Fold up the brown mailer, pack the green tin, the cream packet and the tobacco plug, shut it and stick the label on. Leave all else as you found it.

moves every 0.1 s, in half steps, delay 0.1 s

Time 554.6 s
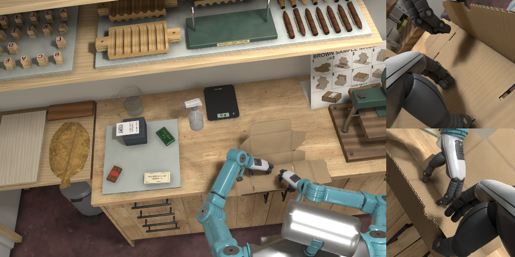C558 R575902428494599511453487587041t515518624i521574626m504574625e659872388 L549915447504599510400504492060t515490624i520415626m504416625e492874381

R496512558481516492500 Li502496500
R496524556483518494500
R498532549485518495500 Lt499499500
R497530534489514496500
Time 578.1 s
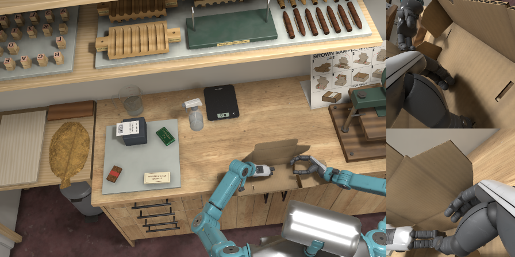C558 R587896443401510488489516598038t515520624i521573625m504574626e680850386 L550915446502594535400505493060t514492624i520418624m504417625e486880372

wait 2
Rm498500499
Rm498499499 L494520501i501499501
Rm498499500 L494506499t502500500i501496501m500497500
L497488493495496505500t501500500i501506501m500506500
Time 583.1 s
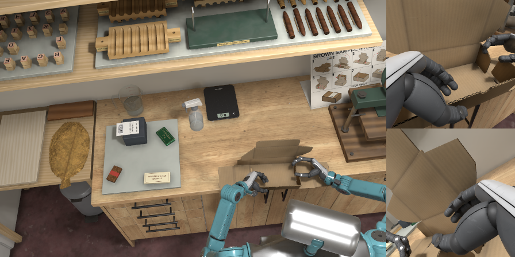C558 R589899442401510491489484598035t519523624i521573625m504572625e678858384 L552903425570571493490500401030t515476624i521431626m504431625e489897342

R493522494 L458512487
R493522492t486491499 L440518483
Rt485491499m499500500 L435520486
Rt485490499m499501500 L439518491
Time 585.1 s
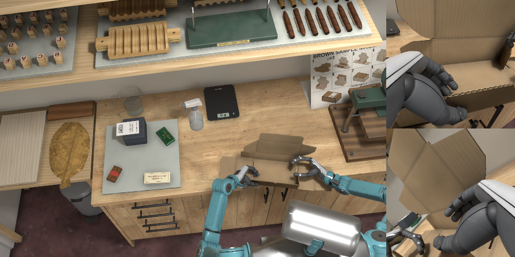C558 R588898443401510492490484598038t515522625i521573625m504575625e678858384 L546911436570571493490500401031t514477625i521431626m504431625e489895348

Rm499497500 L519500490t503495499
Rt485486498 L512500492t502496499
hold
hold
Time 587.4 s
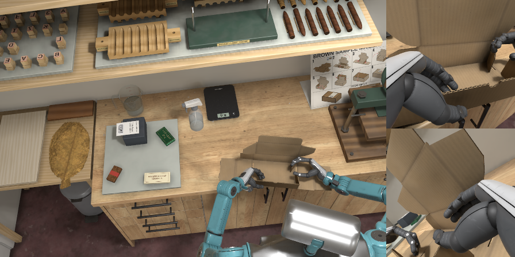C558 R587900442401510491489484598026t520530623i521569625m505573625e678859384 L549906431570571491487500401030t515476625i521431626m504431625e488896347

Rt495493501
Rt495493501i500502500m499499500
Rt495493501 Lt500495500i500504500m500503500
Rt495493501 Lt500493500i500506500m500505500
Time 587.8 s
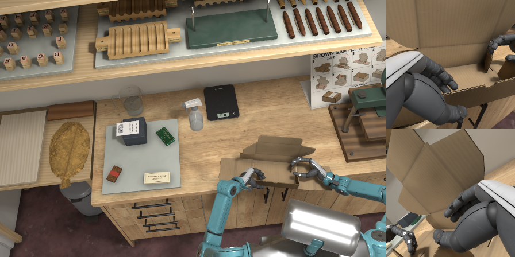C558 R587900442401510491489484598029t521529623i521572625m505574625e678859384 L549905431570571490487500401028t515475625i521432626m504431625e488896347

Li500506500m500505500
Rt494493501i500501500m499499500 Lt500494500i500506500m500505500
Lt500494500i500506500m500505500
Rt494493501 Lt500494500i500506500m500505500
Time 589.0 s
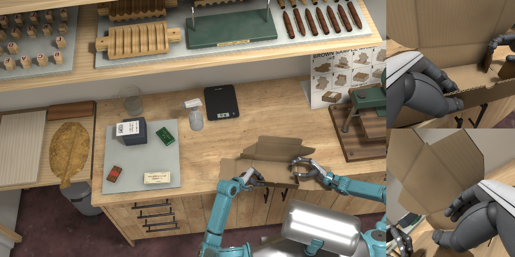C558 R587900442401510491489484598031t521528624i521573625m505574626e678859384 L549905430570571490487500401000t515461625i521449626m504446625e488896347

Lt504470486i498519490m501508495
hold
hold
Lm500508496
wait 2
R499504494
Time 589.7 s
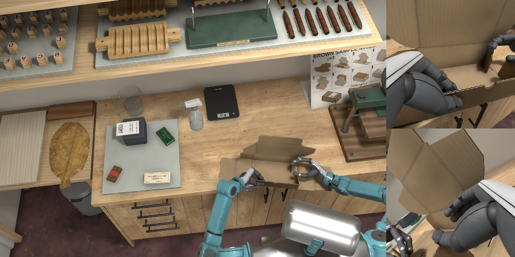C558 R587900442401510491489484598031t521528624i521573625m505574625e678859384 L549905430570571490487500401000t514460624i520449625m504446624e488896347

R499490494
R499474496
R500460500
R496468511492500500500t499498500 L499500496500498500500
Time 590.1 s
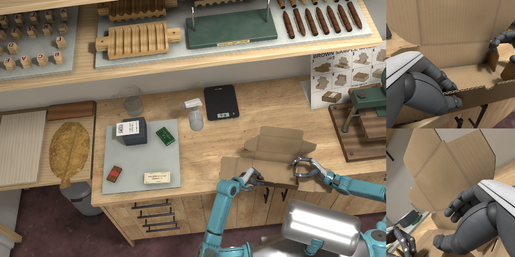C558 R587894441401511491489486598036t515522624i521573625m504573625e680856383 L549905431570571491487500401000t514460624i520449625m504446625e488896347

R493482523484500499500t500498500 L499500494500494500500
R490492527480498498500 L499500487500490500500
R492492527480498498500 L498498481500484500500
R492492529482500498500 L497498477500480500500
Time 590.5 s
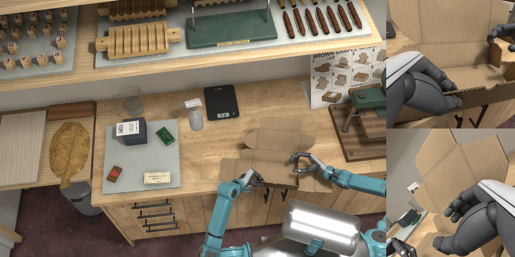C558 R585892447401510488488500599038t515520624i521573625m504573625e679852386 L549905428571571497496500400000t514460624i520449625m504446625e489897343

R492494527482500498500 L497500477500480500500
R491494525482500498500 L498500479500482500500
R493494521484500497500 L500500482500482500500
R495496515488500498500 L499500485500486500500
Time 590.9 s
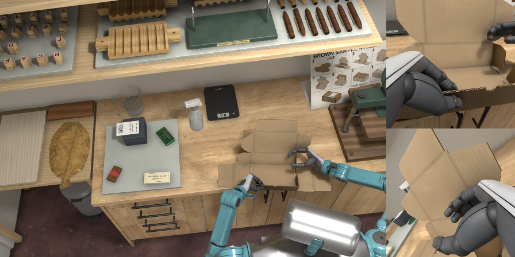C558 R584891451401510487488511599038t515520624i521573625m504573625e676848390 L548905424571571506508500400000t514460624i520449625m504445625e492900334

R498498510494500499500 L500502490500492500500
hold
hold
L500500500
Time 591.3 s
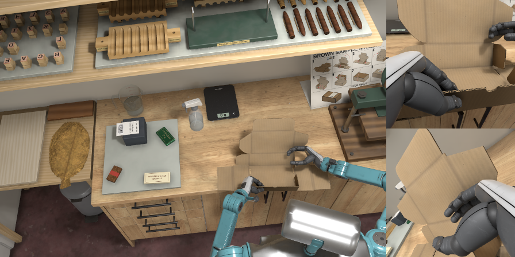C558 R584890453401510487488513598038t515520624i521573625m504573625e676847391 L548905423570571508512500401000t514460624i520449625m504445625e493900332

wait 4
R500500498 L498500498
hold
hold
hold
R500500500 L500500500498496500500
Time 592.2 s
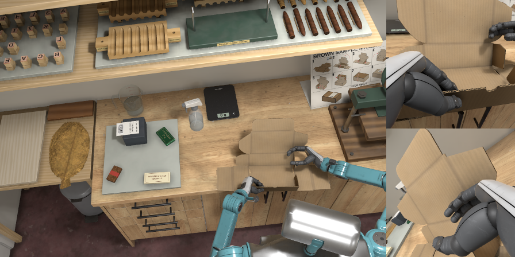C558 R584890452401510487488513598038t515520624i521573625m504573625e676847391 L548905423570571508511500401000t514460624i520449625m504445625e493900332

L502500498496494499500
L502500498494490499500
L501502496492488498500t507472487e507502497
L501502496492486498500e502500498
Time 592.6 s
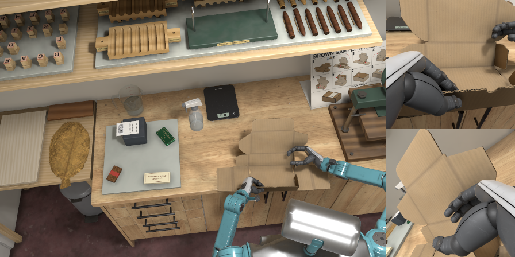C558 R584890452401510487488513598038t515520624i521573625m504573625e676847391 L548905422570570510518496402000t513460624i520449625m504445625e495901331

L501500496492486500500e502500500
L500500498494488499500
L500500498496492499500
hold
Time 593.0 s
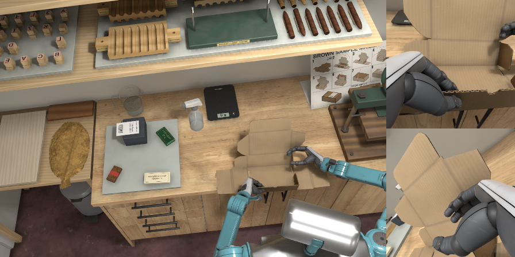C558 R584890452401510487488513598038t515520624i521573625m504573625e676847391 L548905422570570513526492404000t513460624i520449625m504444625e496901331

hold
L500500500498500500500
hold
Lm501511494
R501502496500504500500
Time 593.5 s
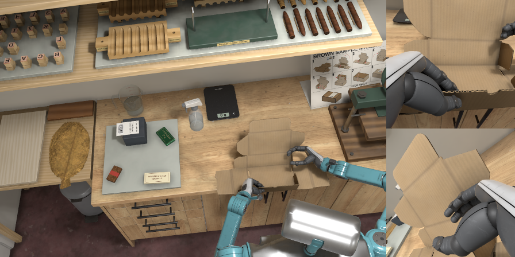C558 R584890452401510487488513598038t515520624i521573625m504573625e676847391 L549905422570570513526491404000t513460624i520449625m504444625e496901331

R507506487500510500500
R511512486498512500500
R508514491
R502518498e496504501
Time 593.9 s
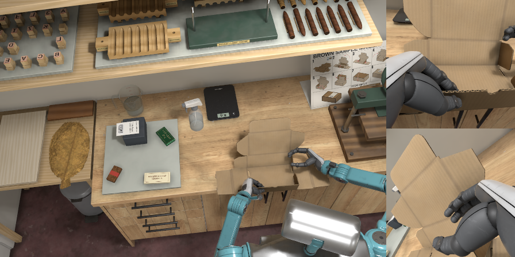C558 R585892451401510493494514599038t515520624i521573625m504573625e679851387 L549905422570570513526491404000t514460624i520449625m505445625e496901331

R498522500
R500518498
R502514492502500500500
R502510490
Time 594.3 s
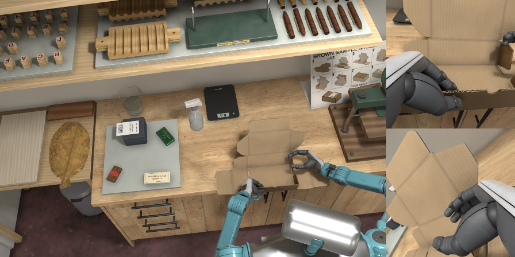C558 R585895450401510493494513599038t515520624i521573625m505573625e678852387 L549905422570570513526491404000t514460624i520449625m505445625e496901331

R501508488m499501500 Lt508472487m499512494
R501508488m498501500
R503510486
R502510488 Li499518491m501511495
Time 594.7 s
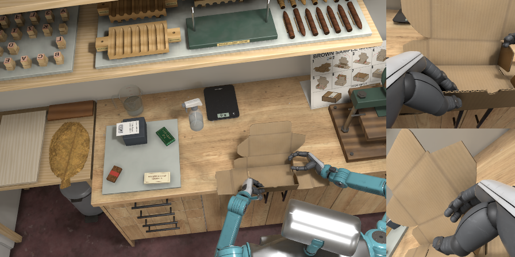C558 R585895448401510493494512599038t515520624i521573625m505573625e679853386 L549905422570570513526491404000t513460624i520449625m503445625e496901331

R502510488
R501510488494500499500m498501500
R501512488
R502512488494500499500m497501500
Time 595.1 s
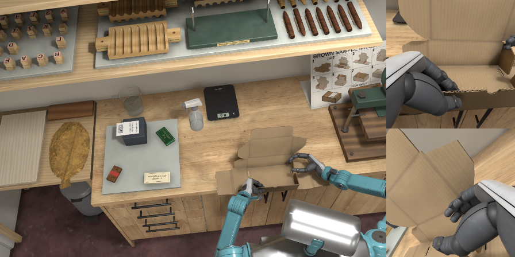C558 R585895446401510493494512599038t515520624i521573625m505573625e680853384 L549905422570570513526491404000t514460624i521450625m503444625e496901331

R502512488494500499500
R502512488492500498500
R502514490492500498500
R502514490492500498500m498504500
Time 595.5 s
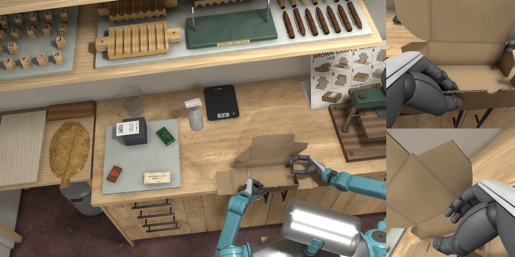C558 R585896444401510493494514599037t515520624i521573625m504571625e681853383 L549905422570570513526492404000t514460624i521449625m503444625e496901331

R502514490490500498500
R502514492m498505501
Rm497506501
Rm497505501
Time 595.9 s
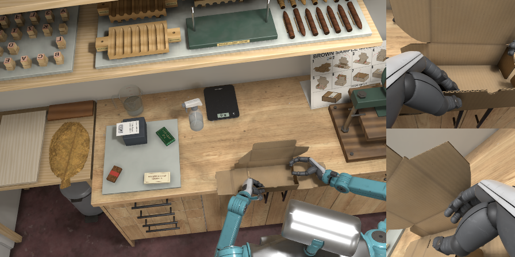C558 R585896442401510493494516599037t515520624i521573625m504572625e682853382 L549905422570570513526491404000t514460624i521450625m503444625e496901331

Rm497505501
Rm497505501
R502514498496500499500
R501518496508498500500m497505501
R501522494520498500500m497505501
R501526494526498501500m497505501 Lt509472487m502512494
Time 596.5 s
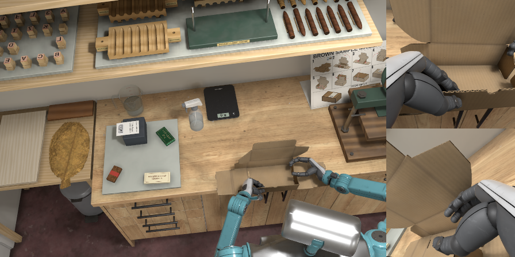C558 R585897442401511493493507600038t515520624i521573625m504573625e681855382 L549905422570570513526491404000t514460624i521450625m503444625e496901331

R499526496526498501500
R499524496520500502500
R498522498512500501500
R498522500506500499500
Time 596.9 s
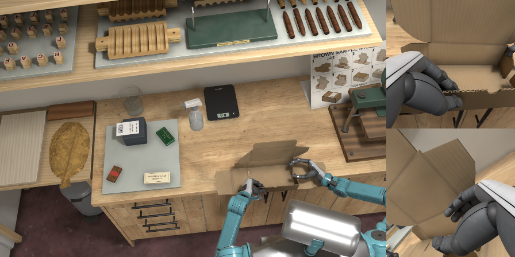C558 R585899441401510494493488599038t518521624i521573625m504575626e679860381 L549905422570571513526491404000t515460624i522449625m505444625e496901331

R498522500t497500500
R500520498498500500500t495499500m497502500
Rt493499500
R502520500m497501500
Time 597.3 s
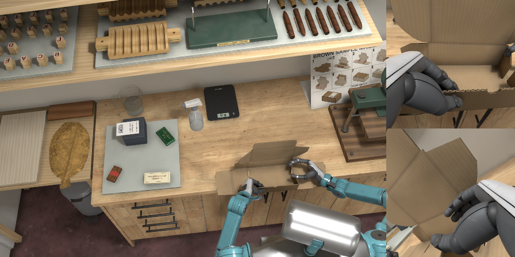C558 R584899441401509494493485599037t520522624i521573625m504575626e678861382 L549905422570571513526491404000t515460624i522449625m505445625e496901331

Rt492497499
Rt492497499m497500500
hold
R502520498497500497500t492497500 Lt505486495i499509496m500506497
R500522498500500498500t491497500 Lt499500500i500501500m500501500
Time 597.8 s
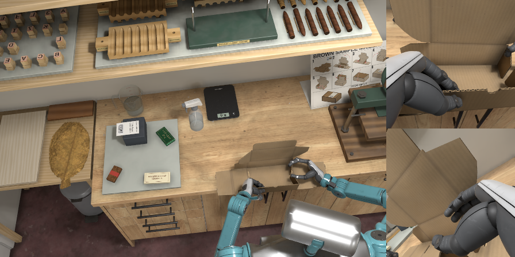C558 R584899441401509494493485599037t517522624i521573625m504574626e678861382 L549905422570571513526491404000t515460624i522449625m505444625e496901331

R500522498502500498500t491496500m498501500 L496500501500502500500t500501500i500499500m500499500
R500524498505500497500t490496500 L491500502502506500500t500502500i500499500m500499500
R500524498505500497500t490495500m498501500 L483500504502514500500i500499499m500498499
R501524496500500498500t489494500 L472502506504524501500t500502499i500498499m500498499
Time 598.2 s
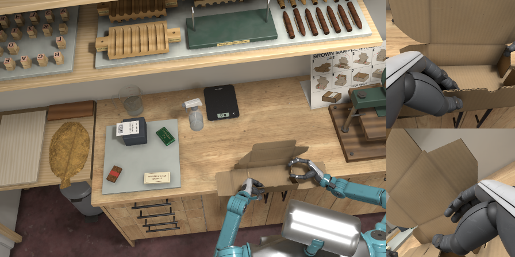C558 R584899441401509495493480598035t518524624i521573625m504574625e677862382 L548905422570570511523492403003t514462625i522446626m505442626e493900332

Rt488492499 L461504508506532501500t500508500i500490499m500492499
Rm499500500 L458504507508536500500t501513500i499484499m500487500
Rt488490499 L456506507506534499500i499487500m500490500
Rt488489500 L456510505506532499500m500496500
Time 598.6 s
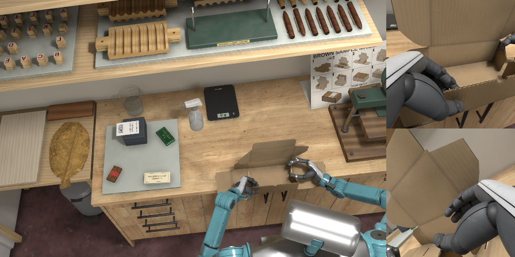C558 R584899441401509495493480598034t517525624i521573625m504574625e677862382 L540906422571571498500497400023t515471624i522434625m505432625e479895336

Rt487488500 L453512502506526499500t500503500
Rt487488500 L447516499
Rt487488499 L451516498
Rt486487499m499501500 L465514499
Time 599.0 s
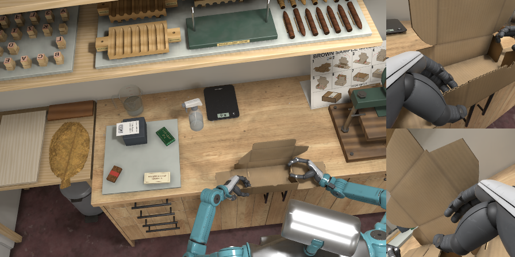C558 R584899441401509495493480598035t517523624i521573625m504573625e677862382 L528909422570571490486500401030t515475624i521430625m505431625e471891335

L482508500
Rt486487499
Rt486487499
Rt485486499
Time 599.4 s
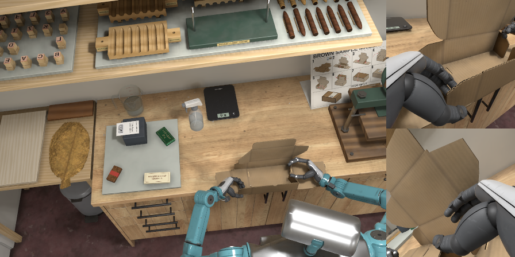C558 R584899441401509495493480598036t516522624i521573625m504573625e677862382 L526910422570571490486500401030t515475624i521430625m505431625e470890334

hold
Rm499501500
Rt485486498 L500500502
R503524495497500497500
R505524497495500497500
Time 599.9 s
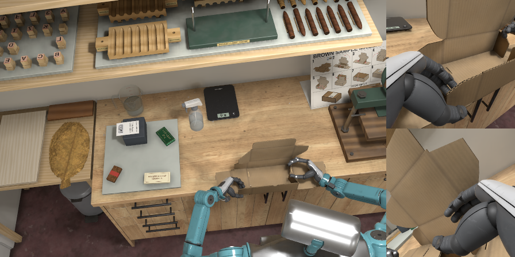C558 R584899441401509495493480598038t516521624i521573625m504573625e677862382 L526910422570571490486500401030t515475624i521430625m505431625e470890334

R505524497t485487498
R505524497495500497500
hold
hold
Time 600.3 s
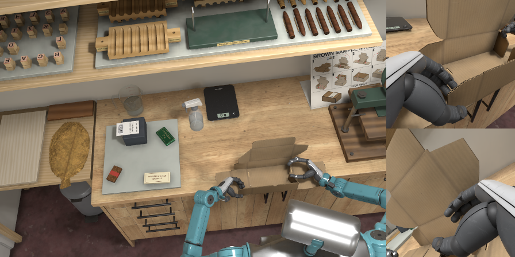C558 R583899442401509495494482598039t515519624i521573625m504574625e676862382 L525910422570571490486500401030t515475624i521430625m505431625e470890334

R505526495489500496500
R505528495480500496500t485490499
R505528495483500494500
hold
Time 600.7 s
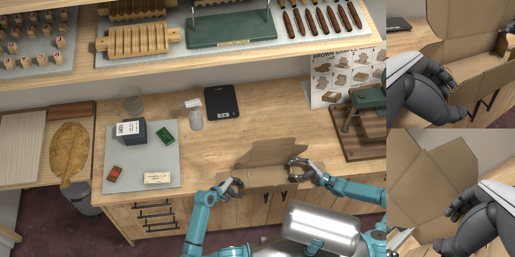C558 R583899442401509495494489599041t513517624i521573625m505573625e677861382 L525909422570571490486500401030t515475624i521430625m505431625e470890334

Rt488493499 L502502502
Rt489494499m497501501
hold
Rt490495498 L502502511
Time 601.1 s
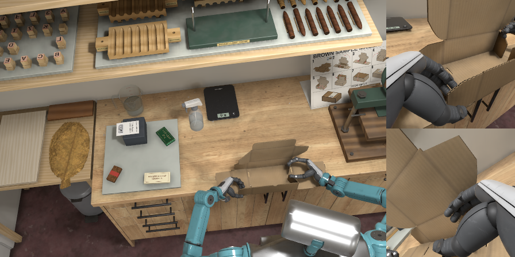C558 R583899442401509495494490599040t513517625i521573625m505572626e677861382 L526910422570571490486500401030t515475624i521430625m505431625e470890334

Rm496502500 L503506523500498500500
Rt491495498 L505506536500496500500
Rt491496499m496503500 L505504546
Rt492496499m496503500 L508502549
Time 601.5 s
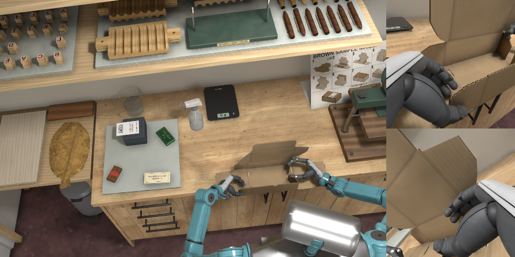C558 R583899442401510495494489599039t513518624i521573625m505572625e677861382 L526910427570571491488500401031t515476624i521430625m505431625e472890340

Rt492496500 L517502546
Rt493496500m496503500 L526500542t500498500
L535500536t500497500
Rt494496499 L541502527
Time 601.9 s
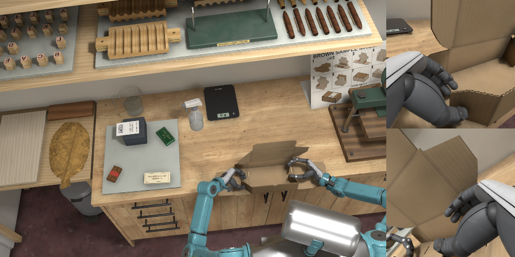C558 R583899442401510495494489599039t513519625i521573625m505573625e677861382 L530910435570571491487500401033t514478625i521430625m505431625e477890348

L543502517t501496499
Rt494496499m495503500 L543502507
Rt494496500 L543502499t503496499
Rt495496500 L539502492t503497500
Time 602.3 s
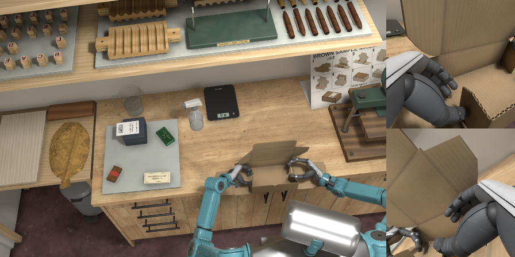C558 R583899442401510495494488599039t513520624i521573625m504573625e677861382 L540910438570571491488500401029t514475624i521430625m505431625e481892350

Rm495502501 L531502488t502499500m500499500
Rt496497500 L525502489t501497500i500502500m500501500
L516502491t500503500i500500501m500500501
L507502495t500504501
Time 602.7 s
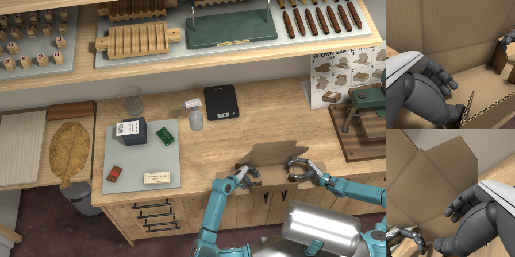C558 R583899442401510495493488599039t514519624i521573625m504574626e677861382 L545910435570571492488501401026t515472624i521431625m505431625e483893349

Rt496497500 Lt500505501
Lt500505501
Rt497498500
hold
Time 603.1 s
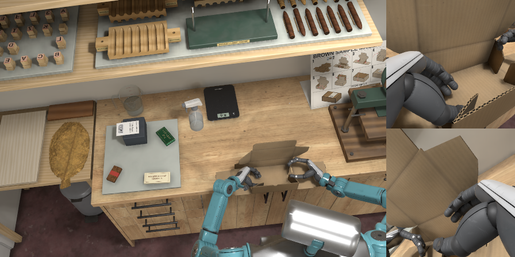C558 R583899442401510495493488599039t514519624i521573625m504574626e677861382 L545910435570571492488501401030t515475624i521430626m505430626e483893349

hold
Rt497499500
hold
Rm496501499 Lt501502500
hold
Rt498499500
hold
Rt498500500
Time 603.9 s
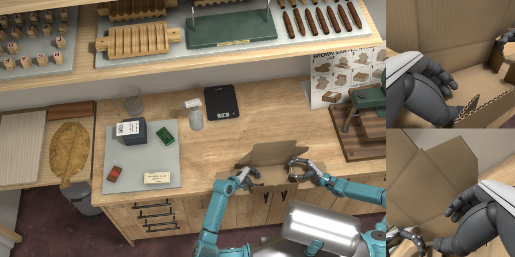C558 R583899442401510495493488599039t515519625i521573625m504574625e677861382 L545910435570571492488500401031t515476624i521430626m505430626e483893349

R506528499490500498500
Rm495501501
L501502504
Lt500501500
Rm495500500 L503502505
hold
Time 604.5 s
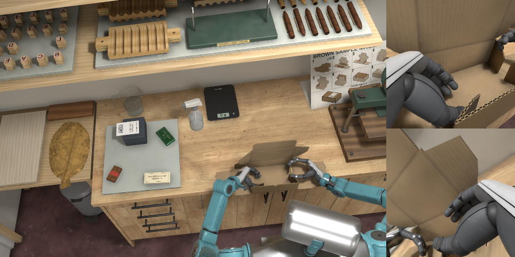C558 R584899442401509494493488599039t515520625i521573625m504574626e677861382 L545910435570571492488500401031t515477624i521430626m505430626e484893349

Rm496499500
Rt498500499 Lt500500501
L497502503
R504528499 L487502503t500499500
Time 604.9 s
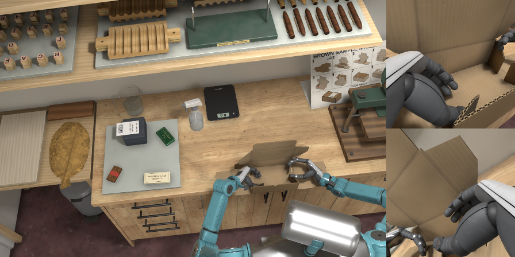C558 R584899442401509494493488599038t515520624i521573625m504574626e677861382 L545910435570571492488500401031t515476625i521430626m505430626e484893349

Rm495499499 L471502504
L442500504498498498500
L420496503499494494500
L407494505501484488500
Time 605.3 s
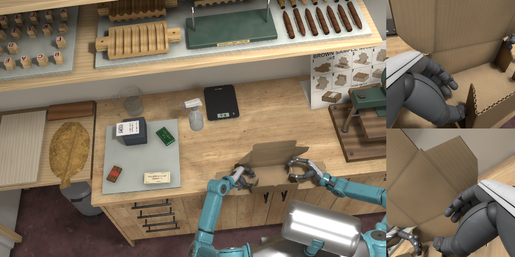C558 R584899442401509494493487599038t515521624i521573625m504573625e677861382 L534910435572569493490501401030t515476624i521430626m505430626e478891347

Rt498499501 L404494508502476480500
L410494518503472476500
L422498528503470474500
L444502552501470474500
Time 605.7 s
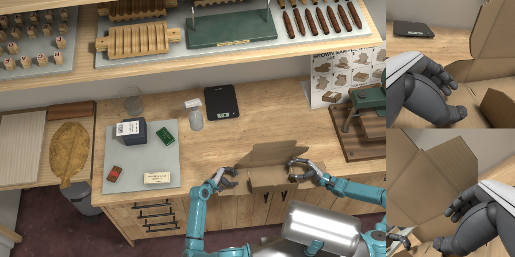C558 R583899442401509494493487599038t515520625i521573625m504573625e677861382 L514908440583555511512503401030t515476624i521430626m505430626e474891339

L462506572501470474500
L472504584503470474500
Rt499500500 L480506586503472476500
L505506583501482486500
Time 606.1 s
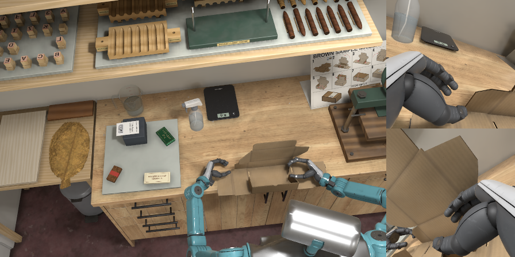C558 R583899442401509494493487599038t515520625i521573625m504573625e677861382 L509908455588540528530501405030t515476624i521430626m505430626e481893347

L529504576501492494500
L551502548500496500500
Rt499500499 L558502514
L543504479
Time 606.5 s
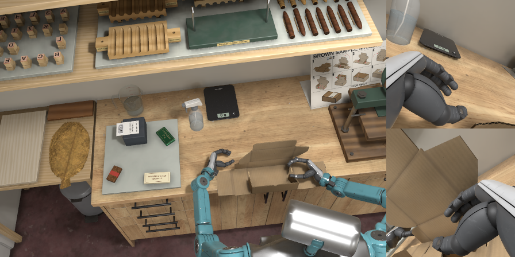C558 R584899442401509494493487599038t515520625i521573625m504573625e677861382 L518908465587537531533500406030t515476624i521430626m505430626e487892355

L524506456
L513506450
L514502454
Rm495500500 L521502459i500500499
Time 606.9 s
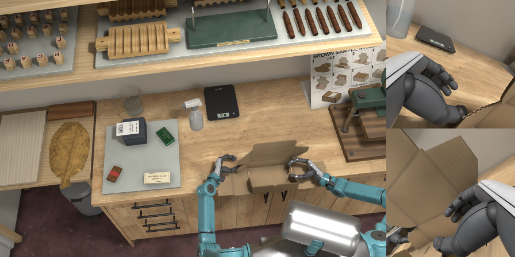C558 R583899442401509494493487599037t515521624i521573625m504573625e677861382 L522908455587538532534500406029t515475624i521430626m505430626e487896345

L528502465
L538502473
L545502483t500502500
L546502493t500503500
